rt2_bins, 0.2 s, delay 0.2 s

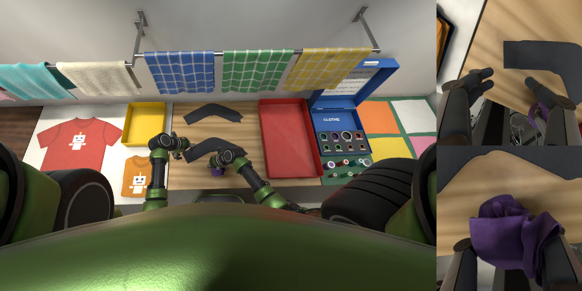R 326 1 56, 0 0 -100, 0 -100 0, 17, tips 0 -17 144, 12 17 146, -12 17 145. L 390 181 122, 0 0 -100, 47 -88 0, 53, tips 0 36 146, 12 -34 147, -12 -34 146. Base. Head 0 69. Camera 88 0 1015, 36 0 -93, 0 -100 0

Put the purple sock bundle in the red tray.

0 128 127 129 128 128 128 219 128 128 128 128 128 128 128 128 128 128 128 128 128 128 128 148 128 128 128 128 128 128 128 128 128 128 128 128 128 128
